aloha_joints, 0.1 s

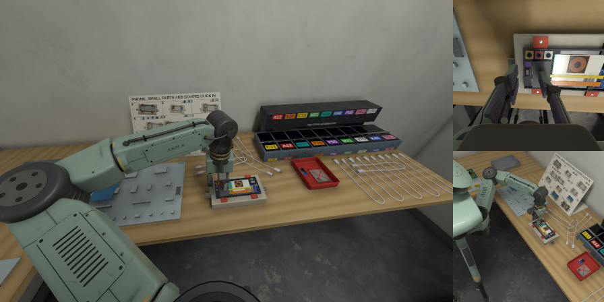R joints -57 104 79 123 -106 -95 -67, 616 -32 62, 1 7 -100, 0 -100 -7, 36. Torso joints 596. Base. Camera 241 -12 518, 78 -11 -62, -14 -99 0
[-0.986, 1.819, 1.382, 2.140, -1.850, -1.654, -1.175, 0.30, 0.596, 0.000, 0.000, 0.000]

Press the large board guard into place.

[-0.986, 1.808, 1.398, 2.147, -1.832, -1.646, -1.177, 0.30, 0.596, 0.000, 0.000, 0.000]
